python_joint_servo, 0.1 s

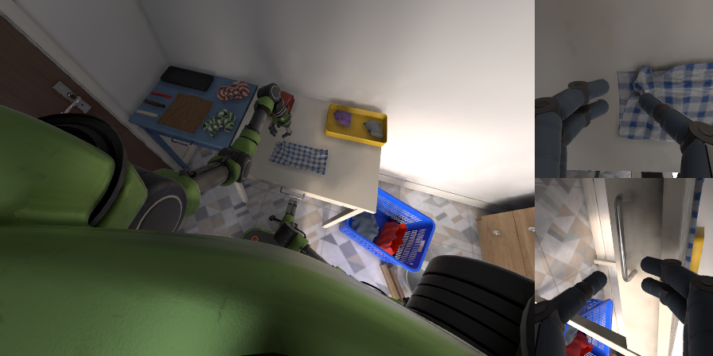R joints -64 -23 102 -20 -70 70, 333 -28 733, 87 0 -49, 49 0 87, 34, tips 0 -26 145, 12 25 147, -12 25 146. L joints -2 32 64 38 -98 91, 652 136 849, 0 4 -100, -11 -99 -4, 29, tips 0 24 145, 12 -23 146, -12 -22 147. Torso joints 629. Base. Camera 89 18 1610, 37 12 -92, 31 -95 0
right.servo_j([-1.125, -0.407, 1.774, -0.343, -1.229, 1.214])
right.gripper.move(0.034)
right.move_thumb(0.000, -0.026, 0.145)
right.move_index(0.012, 0.025, 0.147)
right.move_middle(-0.012, 0.025, 0.146)
left.servo_j([-0.041, 0.566, 1.118, 0.661, -1.705, 1.581])
left.gripper.move(0.029)
left.move_thumb(0.000, 0.024, 0.145)
left.move_index(0.012, -0.023, 0.146)
left.move_middle(-0.012, -0.022, 0.147)
torso.move(0.629)
base.move(0.000, 0.000, 0.000)

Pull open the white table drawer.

right.servo_j([-1.089, -0.381, 1.695, -0.387, -1.146, 1.217])
right.move_index(0.012, 0.025, 0.146)
left.gripper.move(0.030)
left.move_thumb(0.000, 0.024, 0.146)
left.move_middle(-0.012, -0.023, 0.147)
